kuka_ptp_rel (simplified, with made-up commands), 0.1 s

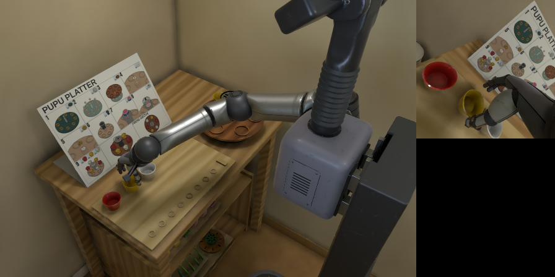R joints 72 -1 88 66 37 73 -98, 568 133 67, 0 0 -100, 100 -8 0, 68, tips 12 -1 104, 20 79 105, 5 80 105, -9 34 56. Torso joints 810. Base. Camera -109 624 975, 44 -59 -68, -80 -60 0

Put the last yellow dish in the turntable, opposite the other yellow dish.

PTP_REL {A1 -0.72, A2 -0.22, A3 0.03, A4 -0.69, A5 -0.64, A6 -0.52, A7 -0.05}
GRIP(57.2)
